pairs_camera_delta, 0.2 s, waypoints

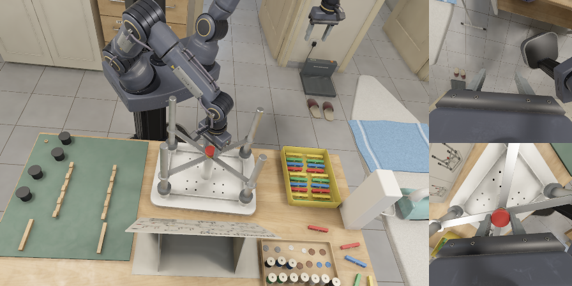R -12 27 1084, -12 60 79, -71 -61 36, 41. L 415 -433 1259, -13 60 79, -98 3 -18, 65. Base. Camera 1061, 13 -60 -79

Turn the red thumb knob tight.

R: position x=+1 y=+0 z=+0 rotation rx=-5.0 ry=+23.0 rz=+30.9 grip=+13 | L: position x=+0 y=+0 z=+0 rotation rx=-0.3 ry=+0.5 rz=+0.6 | base forward=+0 left=+0 turn_left=+0.0
